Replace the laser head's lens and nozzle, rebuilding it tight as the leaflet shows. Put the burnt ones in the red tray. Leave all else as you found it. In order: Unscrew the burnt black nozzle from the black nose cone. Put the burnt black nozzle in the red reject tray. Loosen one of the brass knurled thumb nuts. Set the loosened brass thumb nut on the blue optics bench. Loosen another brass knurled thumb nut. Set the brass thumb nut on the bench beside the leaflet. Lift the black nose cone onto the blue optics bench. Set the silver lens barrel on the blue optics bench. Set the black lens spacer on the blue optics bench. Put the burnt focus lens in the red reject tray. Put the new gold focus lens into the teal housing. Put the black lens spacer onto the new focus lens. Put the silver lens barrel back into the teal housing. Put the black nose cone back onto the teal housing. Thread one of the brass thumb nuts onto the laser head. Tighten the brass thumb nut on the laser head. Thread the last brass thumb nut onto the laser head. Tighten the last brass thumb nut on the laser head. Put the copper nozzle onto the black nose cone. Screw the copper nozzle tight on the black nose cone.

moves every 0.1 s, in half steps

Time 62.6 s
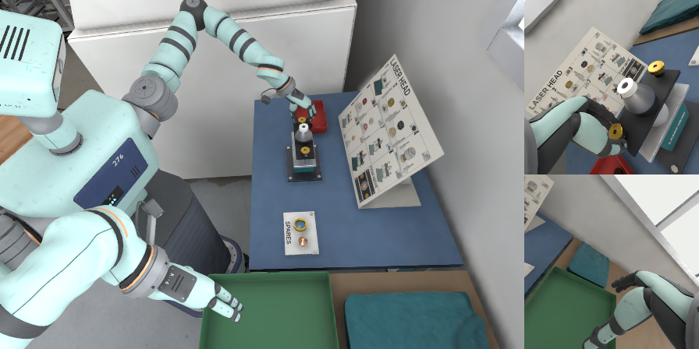C554 R466613271500600500591500459080t513490603i518589604m503590605e390576229 L515662416500600500404500528024t512479605i518442606m503443605e439591466

L498496499500496500500t501500500i500502500m500501500
L498496499500492500500t501494498i500506498m500501499
L496496499501484498500t501487496i500510497m500503498
L496498499500462500500t501483495i500511497m500505498
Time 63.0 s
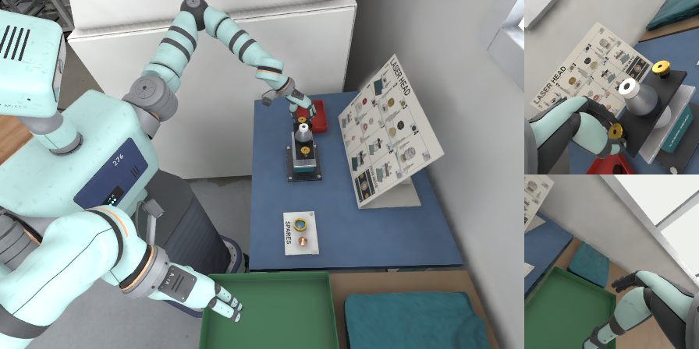C554 R466613271500600500591500459080t513490603i518589604m503590605e390576229 L515662416500600500401500517022t512478604i518443605m503443605e439590465

L498496499500436500500t501487497i499509498
L498496499502414501500t502490498i499508498m500503499
L498496499502398501500t502489498i499509498m500504499
L498496499502392499500t502487497i499510497e580506455
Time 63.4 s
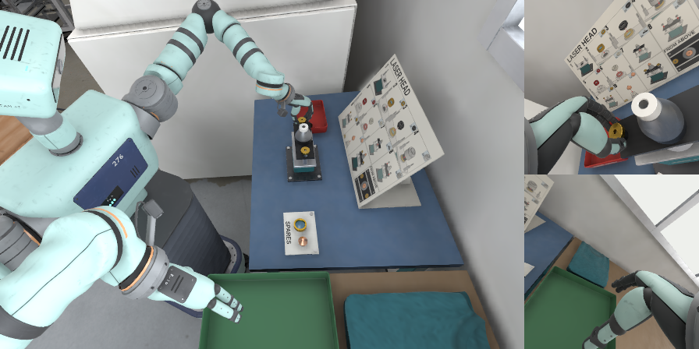C554 R466613271500600500591500459080t513490603i518589604m503590605e390576229 L516662416499600499413499452021t512478604i518443606m503444605e448591461

L498496499502390499500t502485496i499511497m501505499
L498496499502390501500
L498496499502390501500
L498496499502390501500m500504498e561504440
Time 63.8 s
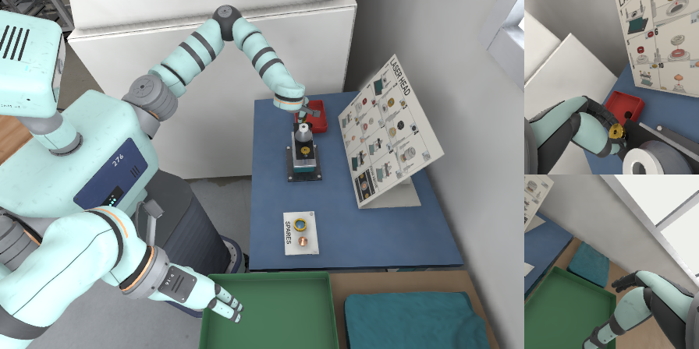C554 R466613271500600500591500459080t513490603i518589604m503590605e390576229 L516662417500600500477500403021t512478604i518444605m504444605e464593450

L496496501502390501500
L496496499502390501500
L496496499500392500500
L496496501500392500500
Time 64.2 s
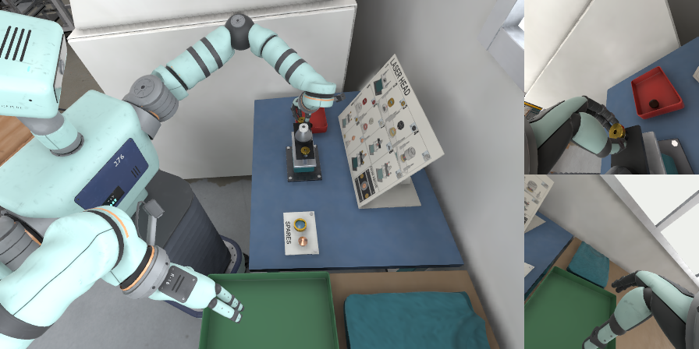C554 R466613271500600500591500459080t513490603i518589604m503590605e390576229 L516661417500600500557500418021t512478604i518444605m503444605e473595440

L496496501500392500500
L496496499500392500500
L496496499500392500500
L496496499500392500500
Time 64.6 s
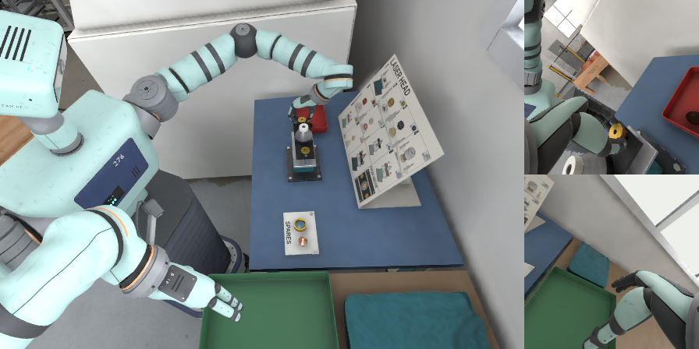C554 R466613271500600500591500459080t513490603i518589604m503590605e390576229 L516661417500600500599500488021t512478604i518444605m503444605e475601439

L496496499500392500500
L494498498501392498500
L494496498501392498500
L496496499500392500500
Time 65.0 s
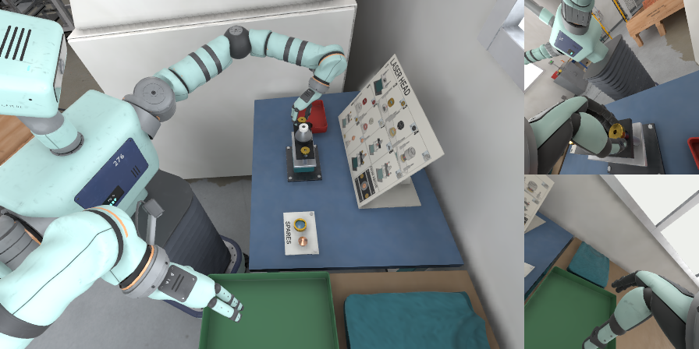C554 R466613271500600500591500459080t513490603i518589604m503590605e390576229 L516662417500600501577500564021t512478604i518444605m503445605e468607449

L496496499498390499500
L496496499499390498500
L496496499501398498500
L497496497498436499500
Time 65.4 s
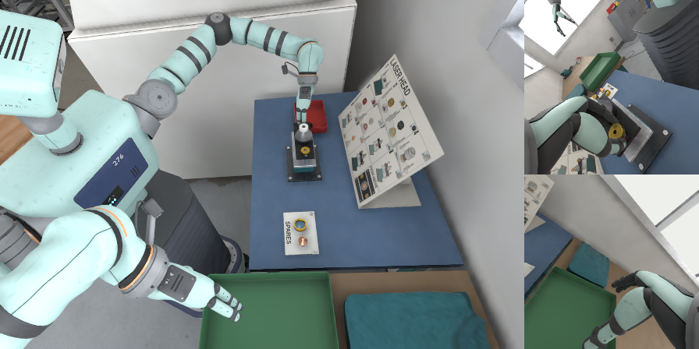C554 R466613271500600500591500459080t513490603i518589604m503590605e390576229 L515661417499600501510499599021t512478604i518444605m503444605e455601460

hold
hold
L496496499501500498500t504484495m500503499
L496496499
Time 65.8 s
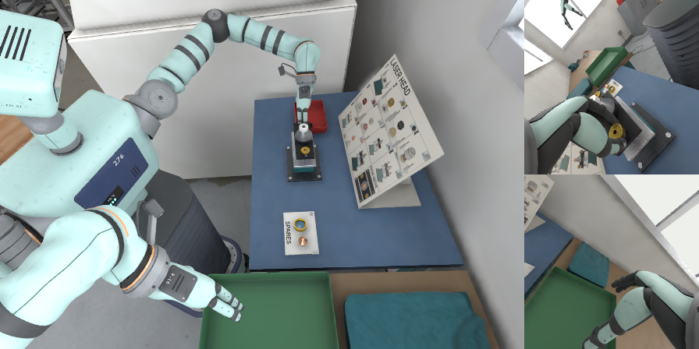C554 R466613271500600500591500459080t513490603i518589604m503590605e390576229 L515661417499600500506500600021t512478604i518444605m503444605e453599461

hold
Lt502488497i499508498
L496496499500502500500t500496499i500503499m500501500
L496496499500504500500t500501500i500499500m500499500
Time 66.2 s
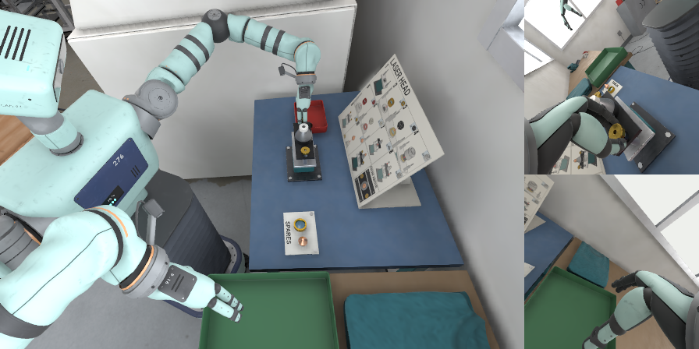C554 R466613271500600500591500459080t513490603i518589604m503590605e390576229 L515661417499600500507500600022t512479604i518444605m503444605e453599461

L497496497501506498500t500501500i500499500m500498500
L496496499501514498500t500501500i500498500m500498500
L496496499500540500500t500502500i500498500m500497500
L498498499500570500500t500505500i500494500m500495500
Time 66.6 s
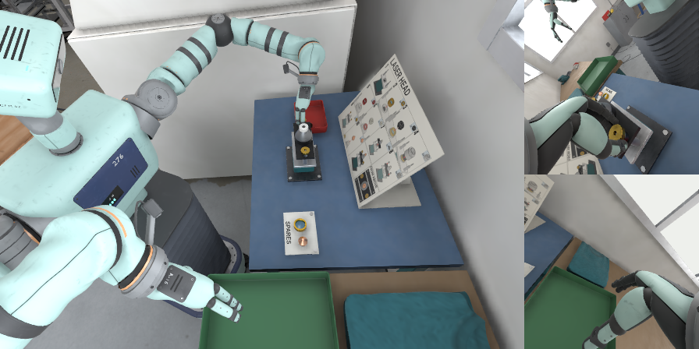C554 R466613271500600500591500459080t513490603i518589604m503590605e390576229 L515661417500600500529500596028t512481605i518441606m503441605e456602459

L499498498502592501500i500495500
L499498498502604501500i500497500e567526443
L499496498502608501500
L497494497502610501500t501500500
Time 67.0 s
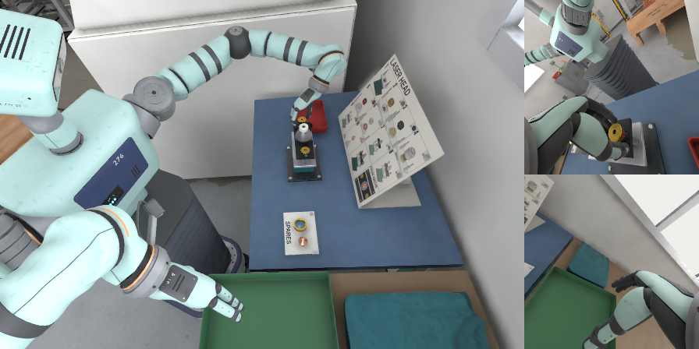C554 R466613271500600500591500459080t513490603i518589604m503590605e390576229 L516662417500600499588500548035t512485604i518437606m503438605e468607449

L495496497502610501500
L497496497502610501500
L499496498502610501500
L498496499502610499500
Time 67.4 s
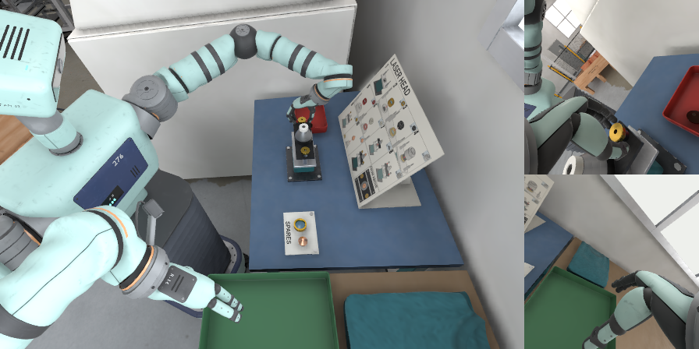C554 R466613271500600500591500459080t513490603i518589604m503590605e390576229 L516662416500600499595500467035t513485604i518437606m503438605e475602440

L496496499502610499500
L496496499502612501500
L496496499500610500500
L496496501500608500500
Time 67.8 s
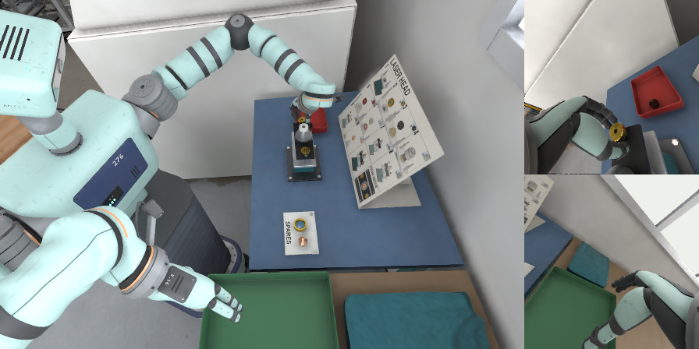C554 R466613271500600500591500459080t513490603i518589604m503590605e390576229 L515662416500600500538500408035t513485604i518437606m503438605e473595440

L498496499500608500500
L498496499500608500500
L498496499500608500500
L496496501500608500500
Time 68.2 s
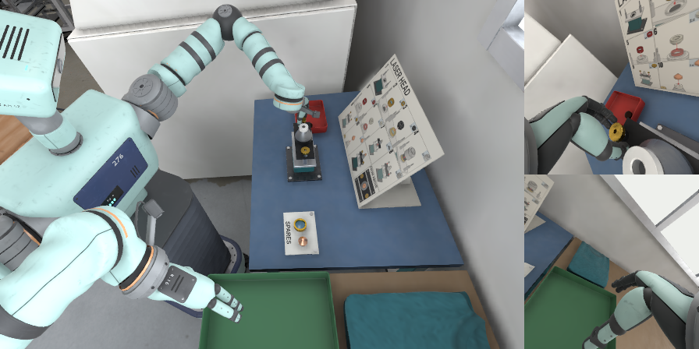C554 R466613271500600500591500459080t513490603i518589604m503590605e390576229 L516661416499600501457500410035t513485604i518437606m503438605e464592449

L496496501498606499500
L498496499498606499500
L498498499498608499500
L498498501498608499500
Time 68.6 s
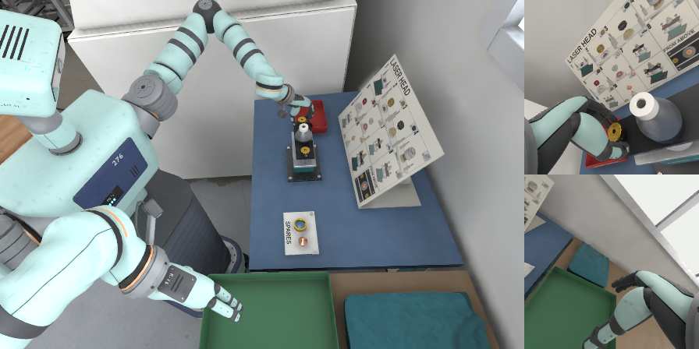C554 R466613271500600500591500459080t513490603i518589604m503590605e390576229 L515662416499600501404500471035t513485604i518437606m503438605e449591461

L498496501498608501500
L498496501498600501500
L501494502496560499500
L503494503496520499500
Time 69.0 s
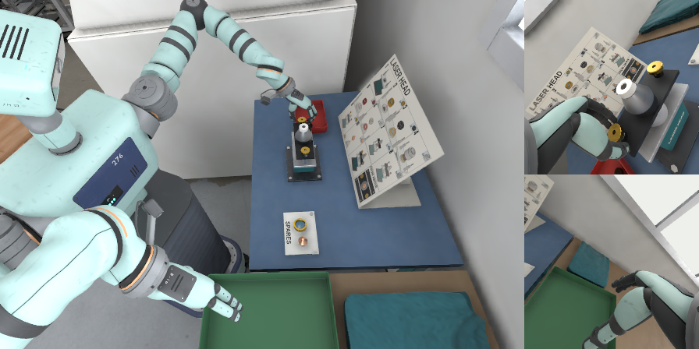C554 R466613271500600500591500459080t513490603i518589604m503590605e390576229 L515661416500600501404500529035t513485604i518437606m503438605e439590465

L499496502
hold
Lt500497500i500504500m500502500
L498496501498498499500t500495500i500506500m500505500
